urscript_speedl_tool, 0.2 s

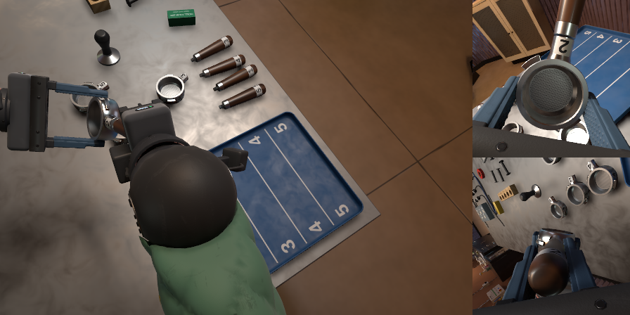R -89 407 223, -36 67 65, 21 74 -64, 29. L -175 484 285, 94 32 14, -8 59 -81, 69. Camera 708, 10 90 42, 99 -11 0

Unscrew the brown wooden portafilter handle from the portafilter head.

speedl(in_tool([-0.001, -0.004, -0.002, 0.50, -0.01, -1.82]), a=5) # right
rq_move(253) # right
speedl(in_tool([-0.002, 0.000, 0.001, -0.02, -0.01, 0.00]), a=5) # left
rq_move(117) # left
